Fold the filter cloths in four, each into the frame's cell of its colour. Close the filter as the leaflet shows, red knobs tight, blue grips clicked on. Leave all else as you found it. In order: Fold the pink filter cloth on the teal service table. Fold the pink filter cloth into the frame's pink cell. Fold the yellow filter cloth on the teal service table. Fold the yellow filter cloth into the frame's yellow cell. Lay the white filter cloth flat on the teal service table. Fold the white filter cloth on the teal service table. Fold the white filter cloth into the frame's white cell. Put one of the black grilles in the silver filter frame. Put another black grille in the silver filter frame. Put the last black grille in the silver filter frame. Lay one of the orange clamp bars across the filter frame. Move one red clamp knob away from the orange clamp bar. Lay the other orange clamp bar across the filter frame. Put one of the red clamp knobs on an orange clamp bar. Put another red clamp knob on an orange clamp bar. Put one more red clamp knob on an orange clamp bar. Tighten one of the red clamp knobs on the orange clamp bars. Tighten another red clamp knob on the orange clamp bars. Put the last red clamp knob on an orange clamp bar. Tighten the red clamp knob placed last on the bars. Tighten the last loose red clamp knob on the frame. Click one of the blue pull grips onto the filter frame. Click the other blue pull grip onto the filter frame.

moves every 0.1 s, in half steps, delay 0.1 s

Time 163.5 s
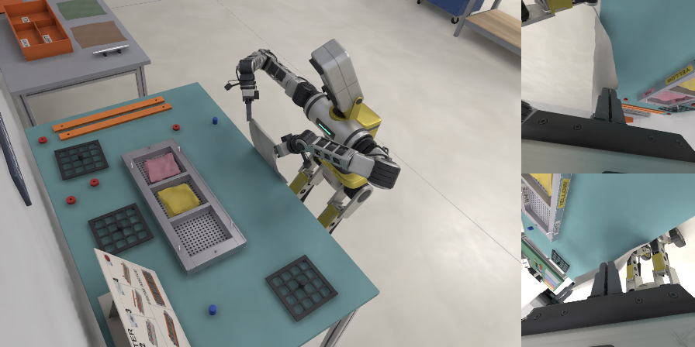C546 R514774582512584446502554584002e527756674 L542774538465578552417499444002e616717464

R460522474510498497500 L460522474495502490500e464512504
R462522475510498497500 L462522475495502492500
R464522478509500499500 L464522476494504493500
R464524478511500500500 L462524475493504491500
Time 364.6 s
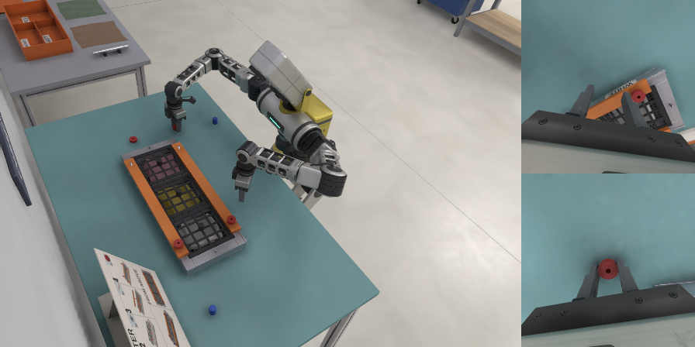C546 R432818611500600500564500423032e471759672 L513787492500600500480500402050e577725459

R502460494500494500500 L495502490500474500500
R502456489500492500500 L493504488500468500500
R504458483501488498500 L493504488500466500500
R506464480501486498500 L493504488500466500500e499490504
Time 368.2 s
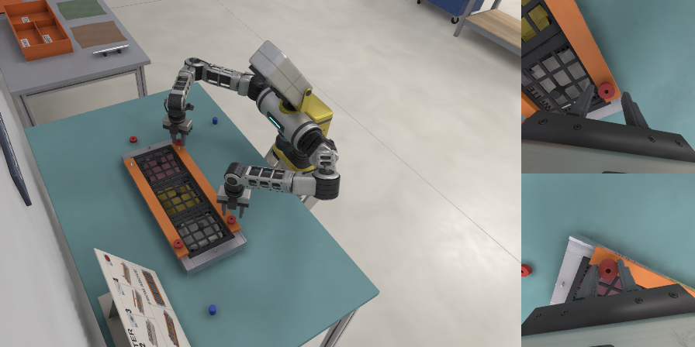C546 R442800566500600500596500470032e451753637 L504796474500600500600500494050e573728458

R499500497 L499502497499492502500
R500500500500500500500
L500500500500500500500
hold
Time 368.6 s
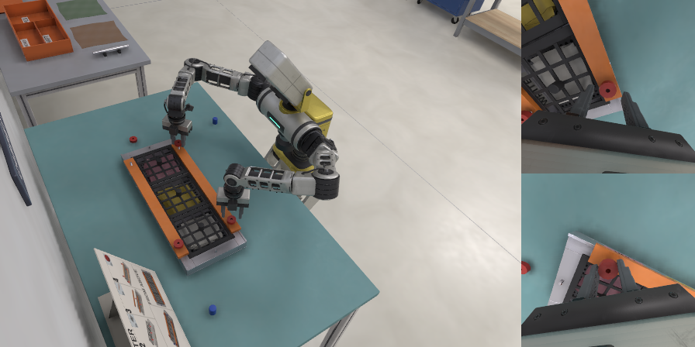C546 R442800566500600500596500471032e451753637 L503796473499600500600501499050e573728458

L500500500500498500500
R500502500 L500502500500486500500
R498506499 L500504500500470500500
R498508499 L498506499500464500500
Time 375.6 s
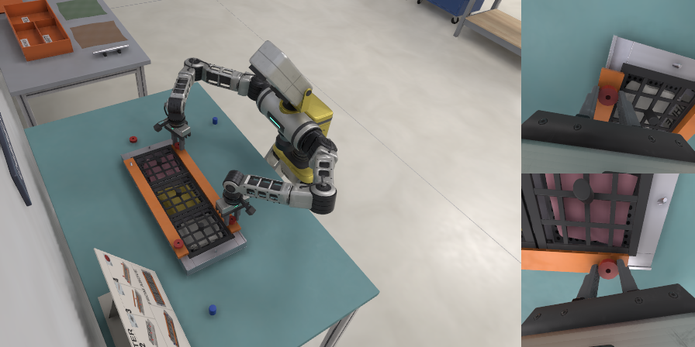C546 R442803566500600500438500579032e451753637 L503803472500600500408500461032e572740454

R500504500501610498500 L498504499500610500500
R500504500500610500500e500496500 L498504499500610500500e501504498
R500504500500610500500 L498502499500610500500
R500504500501612498500 L498502499500610500500
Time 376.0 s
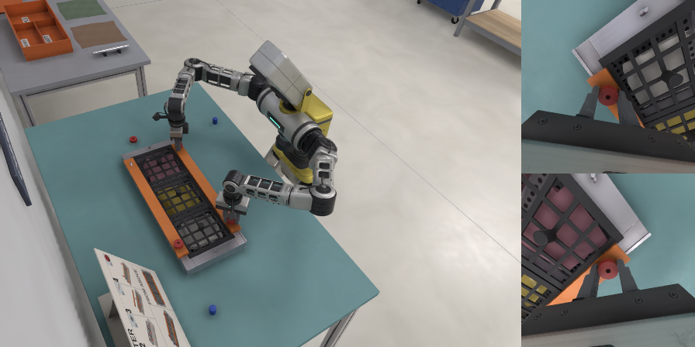C546 R442803566500600500515500599032e451752637 L503803472500600500409500541032e572741453

R500504500500612500500 L498502499500610500500
R500504500500610500500e500494500 L498502499500610500500e500502500
R501504498500610500500 L498502499500610500500
R501502498500604500500 L498502499500604500500
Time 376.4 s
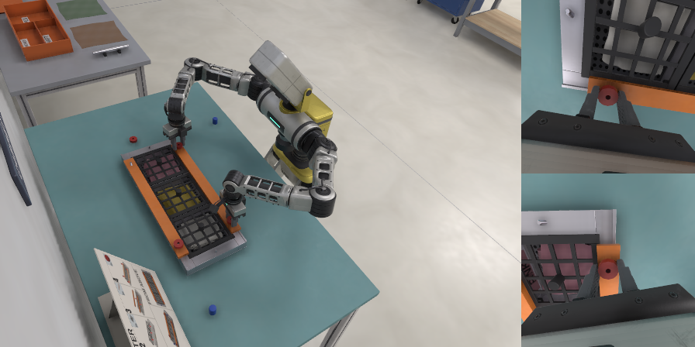C546 R442803566500600500583500556032e451752637 L503803472500600500468500595032e572743453

R501502498500564500500 L498502499500566500500
R501502498500524500500
hold
hold
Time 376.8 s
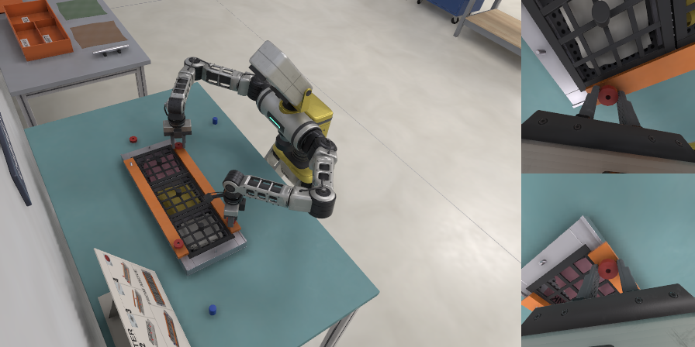C546 R442804566500600500598500519032e451752637 L503803472500600500507500600032e572744453

R501502498500498500514 L498502499500500500514
hold
hold
hold
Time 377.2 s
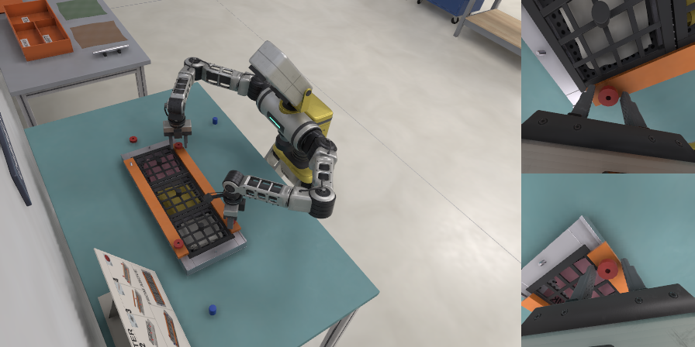C546 R442804566500600500598500519046e451752637 L503804472500600500507500600046e572744453

R500500500500492500500 L500500500500492500500
R498500499500454500500 L500500500500454500500
R497500501500414500500e500498500 L500500500500414500500e502492501
R499500502500394500500 L500500500500394500500
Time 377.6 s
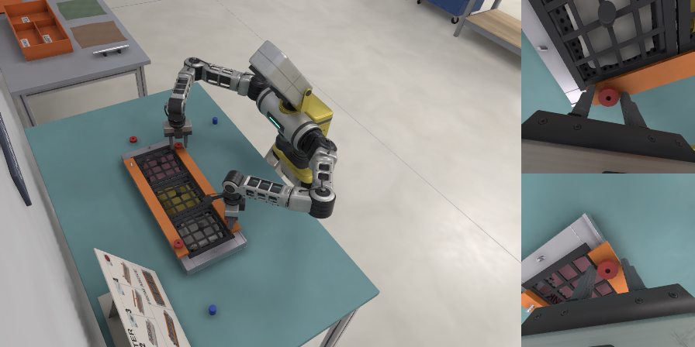C546 R442804566500600500591500541046e451752637 L503804472500600500484500599046e572743453

R500500500500390500500 L500500500500390500500
R500500500500390500500 L502500501500390500500e502492501
R500500500500390500500 L502500501500390500500
R502500501501390498500e500498500 L499500502500390500500
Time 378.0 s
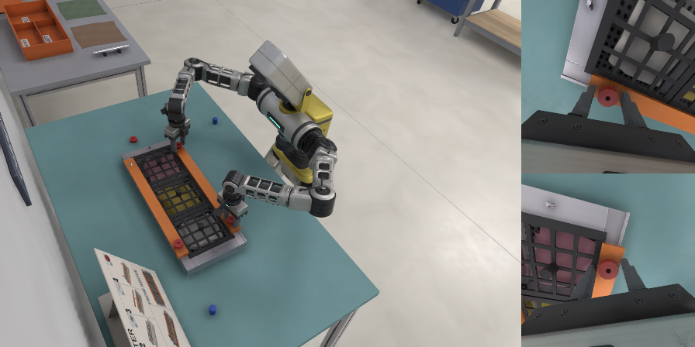C546 R442804566500600500532500595046e451753637 L503804472500600500417500556046e572741453

R500502500501390498500 L499502502499390502500
R498500499500390500500 L500500500499390502500e501490503
R500500500500390500500 L501500498500390500500
R500500500500390500500 L500500500500390500500
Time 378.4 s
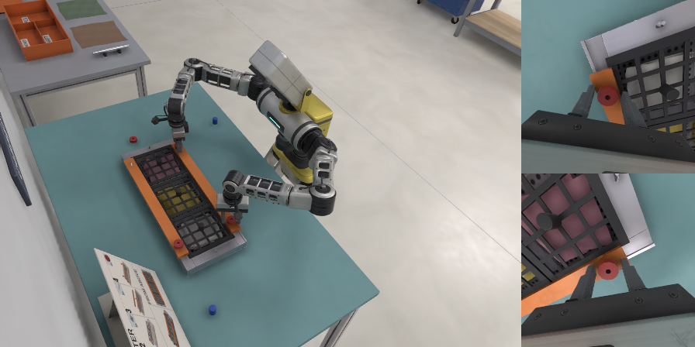C546 R442804566500600500453500588046e451753637 L503804473500600500403500477046e572740454

R500500500500390500500e500498500 L500500500500390500500e501488503
R500500500500390500500 L500500500500390500500
R500500500500390500500 L500500500499390502500
R500500500500390500500 L500500500500390500500
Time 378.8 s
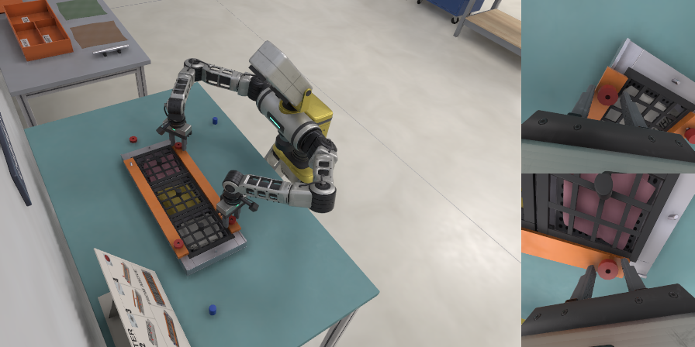C546 R442804566500600500403500525046e450754637 L503804473500600500451500413046e572738454

R500500500500390500500e500498500 L500500500502390501500e501490503
R500500500500390500500 L500500500500390500500
R500500500500390500500 L500500500500390500500
R500502500500390500500 L500500500500390500500
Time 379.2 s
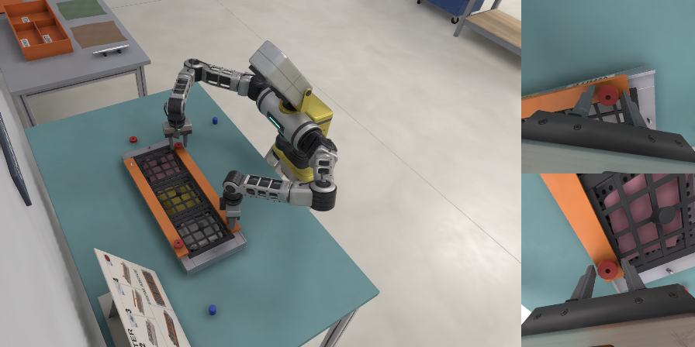C546 R442804566500600500416500446046e450754637 L503804473500600500530500405046e572736455

R500500500500390500500e500498500 L500500500500390500500e499486504
R500500500500390500500 L500500500500390500500
R500500500500390500500 L500500500500390500500
R500500500500390500500 L500500500500390500500
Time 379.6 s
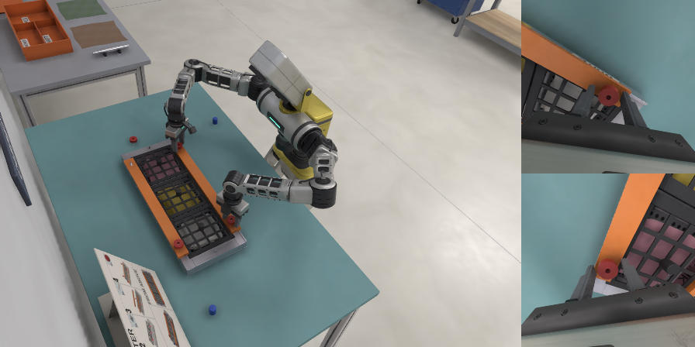C546 R442804566500600500482500402046e450755637 L503804472500600500590500457046e572734455

R500500500500390500500e500498500 L500500500500390500500e496484507
R500500500500390500500 L500500500500390500500
R500500500500390500500 L500500500500390500500
R500500500500390500500 L500500500500390500500
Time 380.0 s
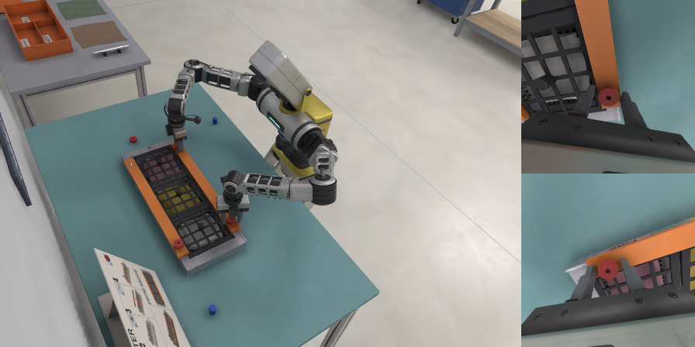C546 R442804566500600500560500420046e450755637 L503804472500600500593500537046e572731457

R500500500500398500500 L500500500500398500500e496484507
R500500500500436500500 L500500500500436500500
R500500500500476500500 L500500500500476500500
hold
